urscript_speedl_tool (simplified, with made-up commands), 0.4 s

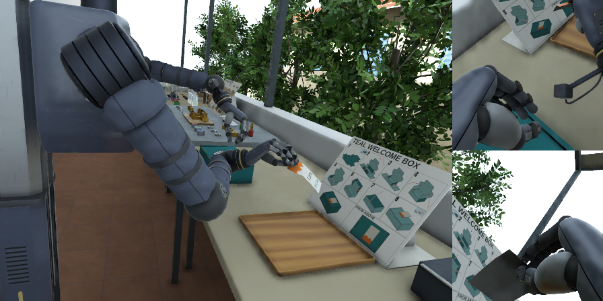R 227 264 846, 88 28 -37, 30 -95 0, 0, tips 15 43 124, 21 54 125, 4 52 126, -12 46 121, -27 49 109. L 56 266 1057, -6 94 -34, -98 0 18, 10, tips 15 -35 125, 21 -59 125, 4 -59 125, -12 -60 122, -27 -62 109. Base. Camera 1234, 3 28 96, 99 -11 0

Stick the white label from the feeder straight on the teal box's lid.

right: speedl(in_tool([0.003, -0.001, 0.002, 0.00, 0.00, 0.00]), a=5)
right: rq_move(255)
right: set_thumb([-0.003, 0.002, 0.000])
right: set_index([0.000, 0.000, 0.000])
right: set_middle([0.000, 0.000, 0.000])
right: set_ring([0.000, 0.000, 0.000])
right: set_little([0.000, 0.000, 0.000])
left: speedl(in_tool([0.000, 0.000, 0.000, 0.00, 0.00, 0.00]), a=5)
left: rq_move(228)
left: set_thumb([0.000, 0.000, 0.000])
left: set_index([0.000, 0.000, 0.000])
left: set_middle([0.000, 0.000, 0.000])
left: set_ring([0.000, 0.000, 0.000])
left: set_little([0.000, 0.000, 0.000])
set_base([0.000, 0.000, 0.000])
